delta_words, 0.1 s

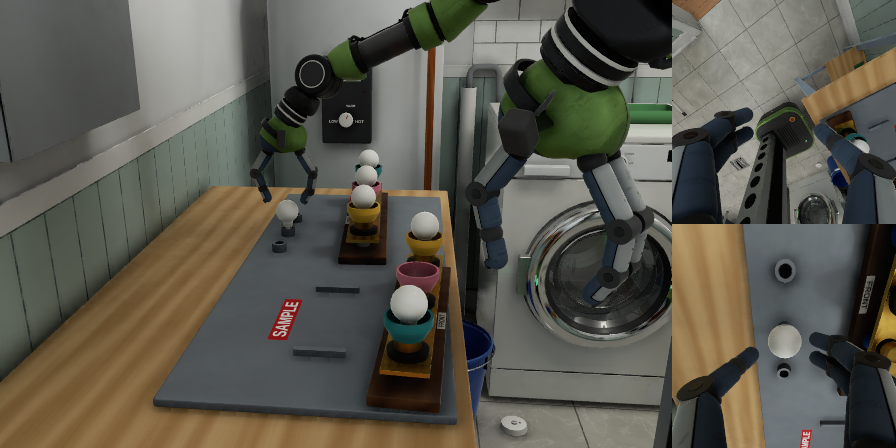R -103 374 1254, 0 100 0, 100 0 -2, 55, tips 0 -37 145, 12 36 147, -12 36 147. L 157 198 471, 0 100 0, -73 0 69, 67, tips 0 43 145, 12 -42 147, -12 -41 147. Base. Camera 470, 0 33 94, 100 1 0

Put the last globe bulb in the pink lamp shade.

R left 1 down 21 near 1 open 1t500500500i500501500m500500500 L right 0 open 1t500500500i500500500m500500500 B500500500
